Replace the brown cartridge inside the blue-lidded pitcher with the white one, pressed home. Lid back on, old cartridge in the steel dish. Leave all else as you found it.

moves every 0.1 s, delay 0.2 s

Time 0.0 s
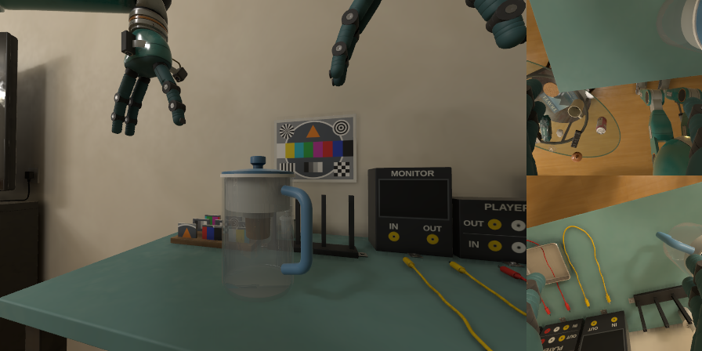C499 R538468304500600500411500546126t500425646i512574647m488574647e588422249 L450477338500600499589499455126t500575645i512426647m488426647e390444302

hold
B505500500
B518500500
B534500500
B546500500
B548500500
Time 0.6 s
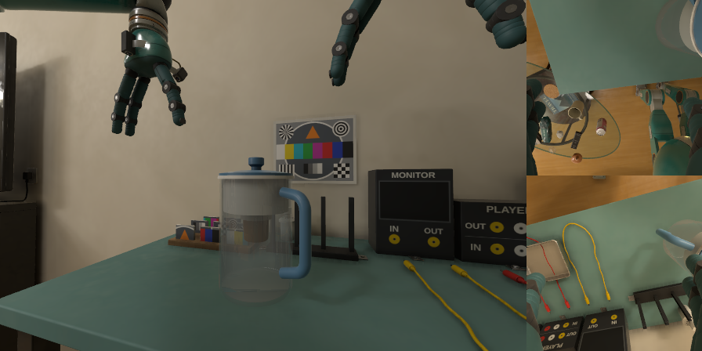C499 R538467303500600501411500546126t500425646i512574647m488574647e588422249 L450477338501600500589499455126t500575645i512426647m488426647e389444302

B541500500
B527500500
hold
hold
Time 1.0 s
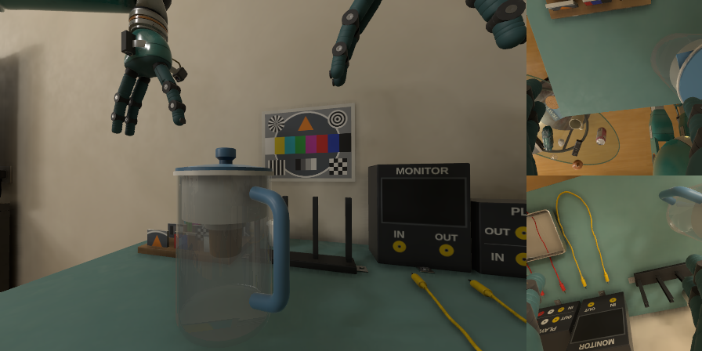C500 R539468304500600499411500546126t500425646i512574647m488574647e587422247 L450478338500600499589499455126t500575645i512426647m488426647e389443300

hold
hold
hold
hold
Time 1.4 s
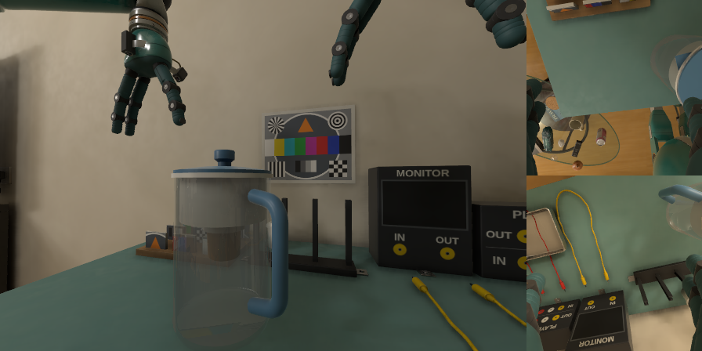C499 R538467304500600500411500546126t500425646i512574647m488574647e588422250 L450477338501600499589499455126t500575645i512426647m488426647e390444303

hold
hold
hold
hold
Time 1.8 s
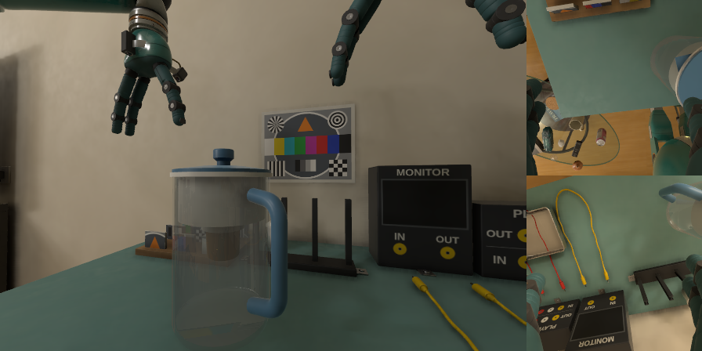C499 R538468304500600500411500546126t500425646i512574647m488574647e588422249 L450477338500600499589499455126t500575645i512426647m488426647e390444302

R493502503500499500500t500506500i500494500m500494500 L490500505t500494500i500506500m500506500
R485504505500497500500t500512500i500488500m500488500 L481500509t500488500i500512500m500512500
R478506507500496500500 L478500510t500488500i500512500m500512500
R475507508500495500500t500510499i500490499m500490499 L482500509t500490500i500511500m500511500
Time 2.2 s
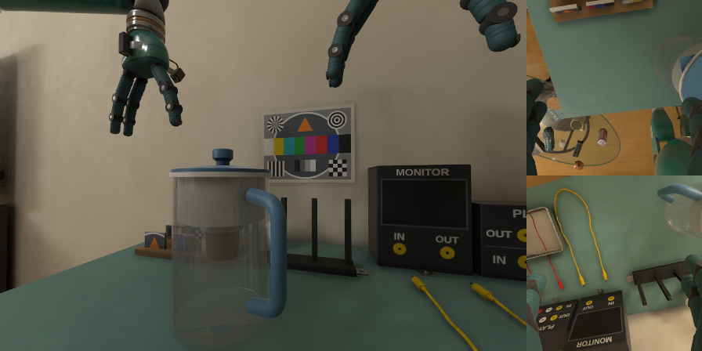C499 R536468304500600500411500545125t500428646i512570647m488570647e587422250 L447477340500600499589499455126t500572646i512429647m488429647e389444302

R472508509500494500500t500507500i500489500m500489500 L490500505t500493500i500504500m500504500
R470509511500494500500t500506500i500489500m500489500e475502514 Li500504500m500504500
R468510511500494500500t500505500i500488500m500488500 Lt500494502i500509501m500509501
R467509511501494500500t500506500i500489500m500489500 Lt500503500i500502500m500502500
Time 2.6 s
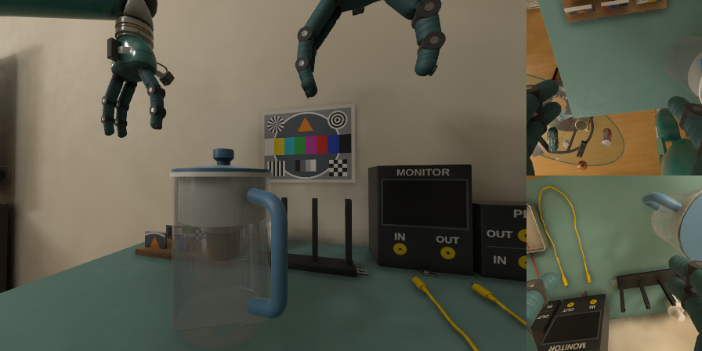C499 R525471308500600500407500537098t500441646i512556647m488556647e580424256 L441477342501600499589499455101t500559646i512441647m488441647e387447300

R467509511501493500500t500507500i500489500m500489500 Lt500496500i500505500m500505500
R467509511500493500500t500508500i500488500m500488500 Lt500478499i500517500m500517500
R467510511500494500500t500509500i500488500m500488500e468507512 Lt500497500i500502500m500502500
R468510511500494500500t500509500i500488500m500488500e468506509 Lt500505499i500494499m500494499
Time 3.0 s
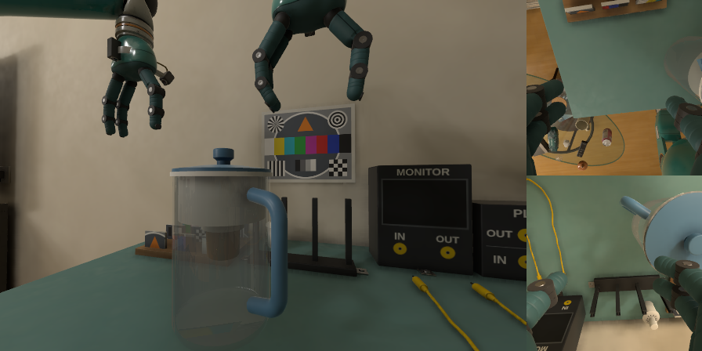C499 R511475313500600500404500528078t500448646i512543647m488543647e568426262 L441477342500600499589499455093t500557647i512446647m488446647e387447300

R469509511501494500500t500509500i500495500m500495500
R470508510501494500500t500509500i500495500m500495500
R474507509500495501500t500511500i500497500m500497500
R478507507500496501500t500501500i500498500m500498500
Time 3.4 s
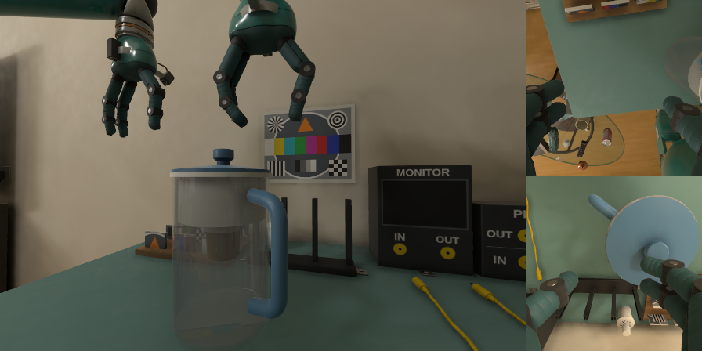C499 R497479318501600500402501519057t500458646i512532647m488532647e553429267 L441477342500600499589499455095t500557646i512445647m488445647e387447300

R483505506500496500500t500512498i500488498m500488498
R487504504501497500500t500504500i500499500m500499500 L500500500
R493502502t500511498i500493498m500493498
Rt500501501i500504501m500504501
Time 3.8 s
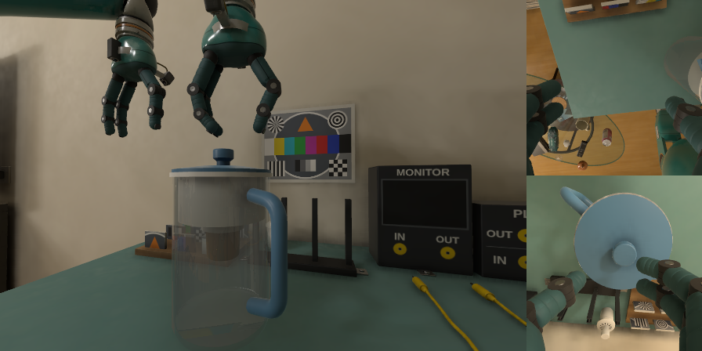C499 R488482321500600499401500513042t500467645i512526646m488526646e542434270 L441477342500600499589499455097t500557646i512443646m488443646e387447300

R500500501500500500500
R500500500
Rt500499500
R499504495i500501500m500501500
